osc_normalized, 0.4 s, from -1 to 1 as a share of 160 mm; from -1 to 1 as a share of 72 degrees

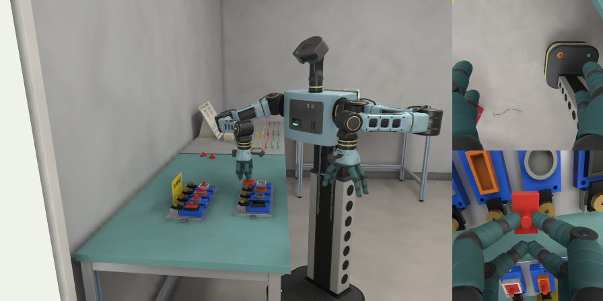R 410 -82 116, -1 -1 -100, 81 58 -2, 7, tips 19 -13 130, 19 10 131, -19 6 130, -19 -5 130. L 373 400 199, 0 0 -100, 0 -100 0, 112, tips 19 66 131, 19 -66 131, -19 -66 131, -19 66 131. Base. Camera 1345 1060 621, -57 -78 -25, -80 60 -3

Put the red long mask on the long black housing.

[0.184, 0.484, -0.097, 0.000, -0.004, 0.082, 1.00, 0.000, 0.000, 0.000, 0.000, 0.000, 0.000, 0.000, 0.000, 0.000, 0.000, 0.000, 0.000, 0.000, 0.003, -0.001, 0.000, 0.000, 0.000, -1.00, 0.000, 0.000, 0.000, 0.000, 0.000, 0.000, 0.000, 0.000, 0.000, 0.000, 0.000, 0.000, 0.000, 0.000, 0.000]
